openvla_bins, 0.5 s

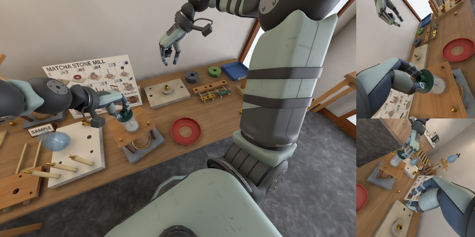R -30 -217 456, -1 53 85, -96 22 -15, 10, tips 13 23 105, 13 55 105, 5 36 62, -8 34 55. L -196 -22 420, 4 53 84, -38 79 -48, 17, tips 12 -23 105, 20 -53 106, 4 -52 105, -9 -36 47. Base. Head -32 57. Camera 629, 0 -54 -84

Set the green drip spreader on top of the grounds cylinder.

128 128 128 128 128 128 30 128 128 128 128 128 128 128 128 128 128 128 128 123 117 105 128 126 125 105 128 135 128 128 120 128 128 119 128 128 128 131 128 128 128 128 128
